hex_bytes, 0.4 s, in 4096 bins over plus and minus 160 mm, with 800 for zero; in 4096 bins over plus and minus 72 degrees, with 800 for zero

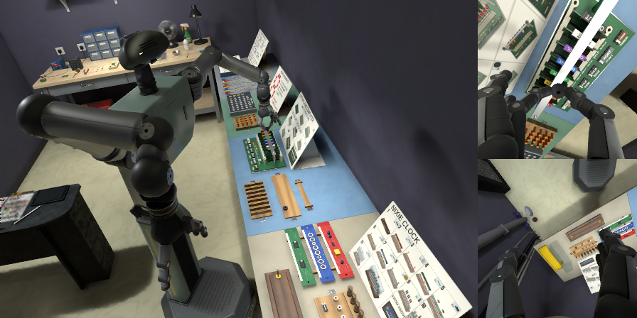R -211 603 474, 0 100 0, 34 0 94, 126, tips 0 -75 145, 23 74 147, 0 74 147, -23 74 147. L 33 1021 1664, 1 100 0, -83 1 -55, 17, tips 0 20 144, 23 -78 145, 0 -15 145, -23 -78 145. Base. Camera 1188, -8 59 80, 99 13 0

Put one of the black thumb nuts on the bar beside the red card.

8008057FF80080080000080080080080080080080080080080080080036F5BA7DA7F98014BCFB2800800800800800800800800800800800800800800800
